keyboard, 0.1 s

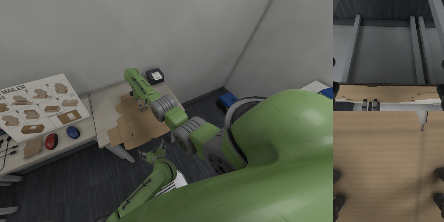R -192 685 538, 0 100 0, 46 1 -89, 119, tips 19 -67 147, 18 68 146, -18 68 146, -18 -67 147. L -87 697 203, -32 73 60, -89 -1 -46, 126, tips 19 74 147, 18 -74 146, -18 -74 147, -18 74 146. Base. Camera 1481, 0 83 56, 100 0 0

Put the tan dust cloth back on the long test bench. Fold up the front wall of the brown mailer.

R> x15 L> a4 f9 w9
